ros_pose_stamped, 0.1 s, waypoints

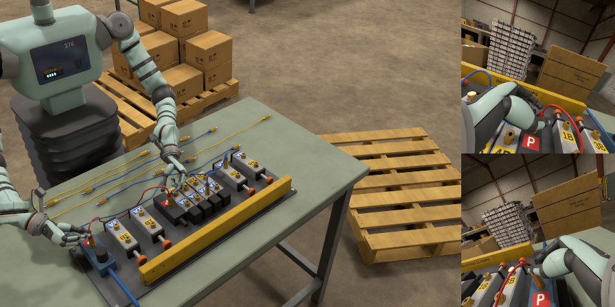R 592 -226 105, 28 87 -41, 95 -30 1, 0, tips 14 32 106, 15 43 106, 5 38 53. L 597 42 113, 39 -82 -42, -90 -43 0, 10, tips 13 -24 105, 13 -56 105, 6 -37 62. Base. Camera 1430 -464 1036, -58 52 -63, 66 75 2
right_pose: {position: {x: 0.5920, y: -0.2256, z: 0.1054}, orientation: {x: -0.676, y: -0.500, z: -0.440, w: 0.317}}
right_gripper: {position: 0.0000}
right_thumb: {thumb_x: 0.0141, thumb_y: 0.0323, thumb_z: 0.1056}
right_index: {index_x: 0.0149, index_y: 0.0434, index_z: 0.1057}
right_middle: {middle_x: 0.0054, middle_y: 0.0381, middle_z: 0.0530}
left_pose: {position: {x: 0.5967, y: 0.0421, z: 0.1131}, orientation: {x: 0.713, y: -0.450, z: 0.454, w: 0.289}}
left_gripper: {position: 0.0099}
left_thumb: {thumb_x: 0.0126, thumb_y: -0.0235, thumb_z: 0.1049}
left_index: {index_x: 0.0127, index_y: -0.0555, index_z: 0.1051}
left_middle: {middle_x: 0.0056, middle_y: -0.0366, middle_z: 0.0625}
base: {forward: 0.0000, left: 0.0000, turn_left: 0.000}

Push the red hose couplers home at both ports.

right_pose: {position: {x: 0.5918, y: -0.2232, z: 0.0943}, orientation: {x: -0.678, y: -0.499, z: -0.435, w: 0.320}}
right_thumb: {thumb_x: 0.0150, thumb_y: 0.0549, thumb_z: 0.0965}
right_index: {index_x: 0.0179, index_y: 0.0223, index_z: 0.0957}
right_middle: {middle_x: 0.0054, middle_y: 0.0381, middle_z: 0.0529}
left_pose: {position: {x: 0.5986, y: 0.0417, z: 0.1119}, orientation: {x: 0.714, y: -0.450, z: 0.454, w: 0.286}}
left_gripper: {position: 0.0101}
left_thumb: {thumb_x: 0.0127, thumb_y: -0.0236, thumb_z: 0.1049}
left_index: {index_x: 0.0127, index_y: -0.0550, index_z: 0.1052}
left_middle: {middle_x: 0.0056, middle_y: -0.0366, middle_z: 0.0626}
base: {forward: 0.0000, left: 0.0001, turn_left: 0.000}
